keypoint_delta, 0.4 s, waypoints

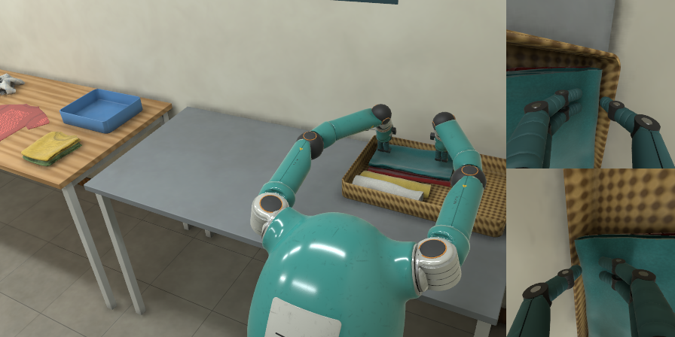R 604 1076 1587, 24 83 50, -38 55 -74, 24, tips 0 -21 146, 12 20 147, -12 20 147. L 418 1077 1682, 25 83 50, 38 -56 74, 25, tips 0 22 146, 12 -20 147, -12 -20 147. Base. Camera 1153, -5 56 82, 100 10 0

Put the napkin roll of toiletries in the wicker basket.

R501488501505492507509491516t500502500i500499500m500498500 L500488502502494503510488518t500494499i500504499m500505499 B500500500
